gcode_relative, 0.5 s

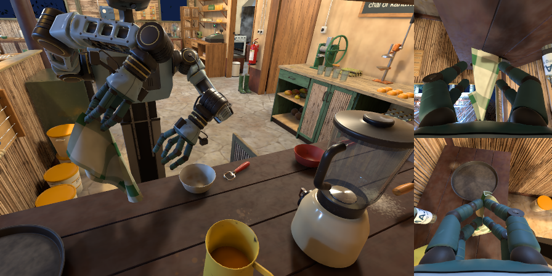R 543 -120 1192, 12 -70 -71, -99 -17 0, 0, tips 19 -6 132, 19 9 132, -19 6 132, -19 -8 132. L 517 28 1035, 13 -75 -65, 98 18 0, 51, tips 18 34 131, 19 -34 131, -19 -34 131, -19 34 131. Camera 1038 -49 1400, -80 33 -50, 37 93 2

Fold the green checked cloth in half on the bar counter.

G4 P0
